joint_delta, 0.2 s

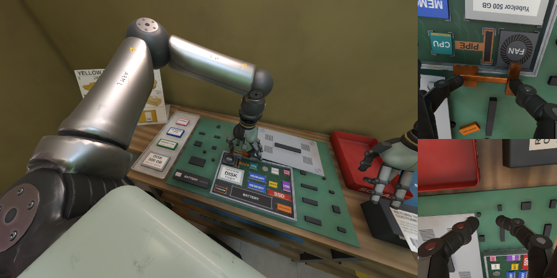R joints 126 38 -129 91 -74 27 -54, 577 -294 136, 0 0 -100, -98 -20 0, 21, tips 0 -20 145, 23 102 129, 0 19 147, -23 102 129. L joints 113 24 -116 103 -70 17 90, 520 109 64, 0 0 -100, -22 98 0, 59, tips 0 38 145, 23 -87 141, 0 -39 146, -23 -87 141. Torso joints 626. Base. Head 30 48. Camera 124 39 551, 58 34 -74, 50 -86 0

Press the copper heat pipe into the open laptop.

R500500500500500500500501t500500500i500500500m500500500r500500501 L493470522520500495553485t500494499i500500500m500508499r500500500 B500500500
